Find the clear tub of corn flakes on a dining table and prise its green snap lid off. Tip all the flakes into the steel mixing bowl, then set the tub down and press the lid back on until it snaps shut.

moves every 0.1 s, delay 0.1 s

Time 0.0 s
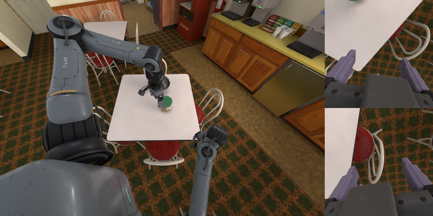C559 R554668282500600500547500412094e526642202 L489643347500600500547500412094e420550349 E561558

hold
B501500502
B502500508
B505500516
B507499525
B510499532
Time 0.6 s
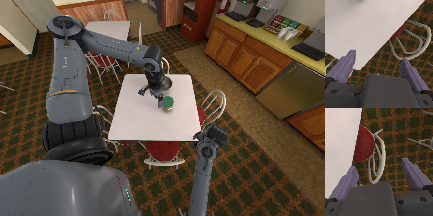C559 R554668282500600500547500412094e525642202 L489643347500600500547500412094e421550349 E561558

B512499539
B514499546
B516499553
B518499559
B519499564
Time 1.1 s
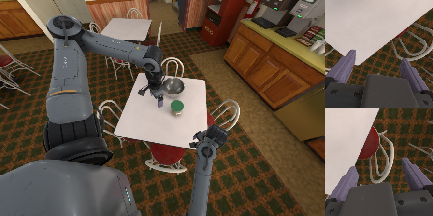C559 R554668282500600500547500412094e524642201 L489643347500600500547500412094e422550350 E561558

B520499569
B522499573
B523499576
B524499578
B524499580
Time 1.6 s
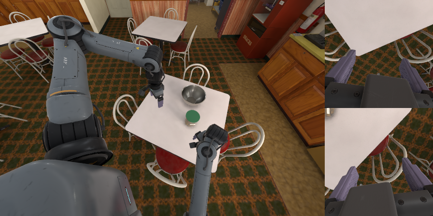C559 R554668282500600500547500412094e524642200 L489643347500600500547500412094e423550350 E561558

B524499581
B524499581
B524500580
B524500579
B523499576
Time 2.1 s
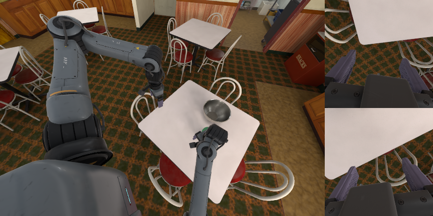C559 R554668282500600500547500412094e524642200 L489643347500600500547500412094e423550350 E561558

B522499573
B521499569
B520499565
B518499559
B516499553
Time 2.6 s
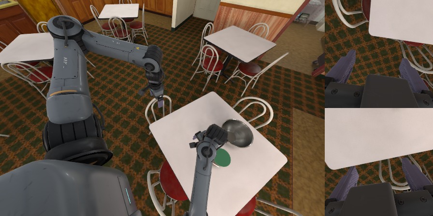C559 R554668282500600500547500412094e524641201 L489643347500600500547500412094e422550350 E561558

B514499547
B512499541
B510499533
B507499525
B505500518
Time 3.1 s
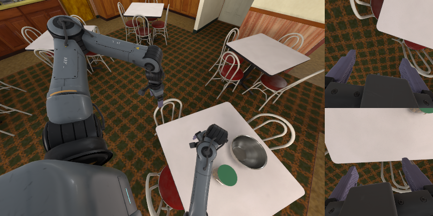C559 R554668282500600500547500412094e525642202 L489643347500600500547500412094e421550349 E561558

B503500510
hold
hold
hold
hold
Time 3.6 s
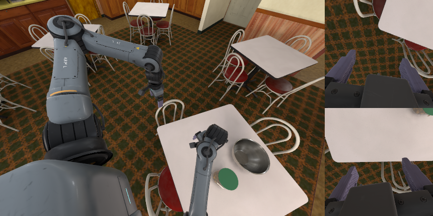C559 R554668282500600500547500412094e526642202 L489643347500600500547500412094e420550349 E561558

E499500
E488500
E465500
E436501
E405501
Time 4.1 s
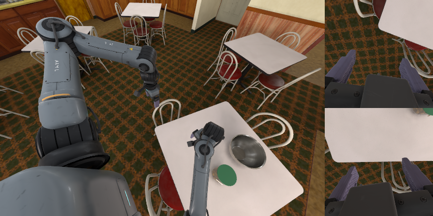C559 R549668287500600500554500416094e528642205 L479643346500600500554500416094e410550342 E557558

E379502
E358502
E346502
E342502
E348502
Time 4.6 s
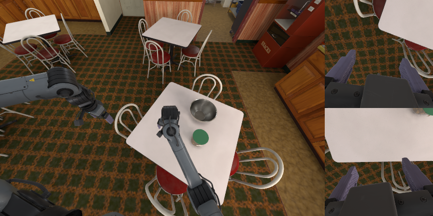C560 R500667307500600500596500471094e537641231 L408642306500600500596500472094e358550258 E516559

E361502
E383501
E411501
E444501
hold
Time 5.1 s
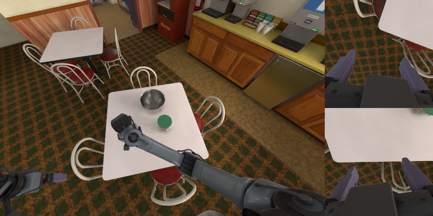C560 R451667291500600500593500537094e528641255 L380642234500600500593500538094e371549165 E477559

hold
hold
hold
hold
hold
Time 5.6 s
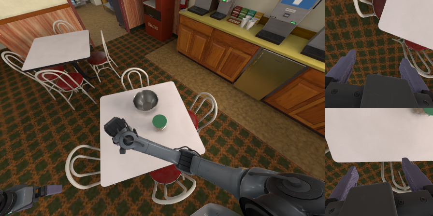C560 R448667288500600500590500543094e526641257 L380642227500600500590500544094e375549157 E474560

hold
R500500501
R499500504502499500500
R496500508505497501500
R494500513508495501500
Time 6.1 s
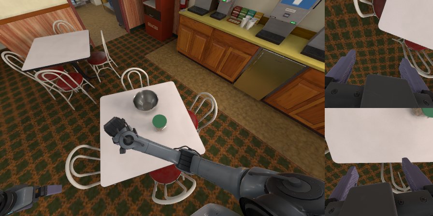C560 R447667289500600502590499544094e526641257 L380642226500600500590500544094e375549157 E474560

R492499519511493501500
R490498524514491502500
R488498527517489503500
R485496530519486503500
R482494532520484502500
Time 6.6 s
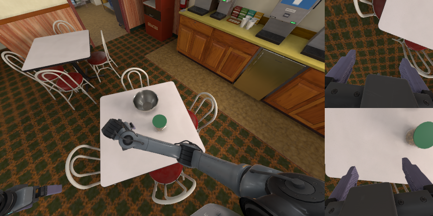C560 R442666302494596527581489558094e528639264 L380642226500600500590500544094e375549157 E474560

R479493533522482502500
R477493533523479502500
R477493532523477501500
R477494530522474500500e513486529
R478497527521472498500e515483531
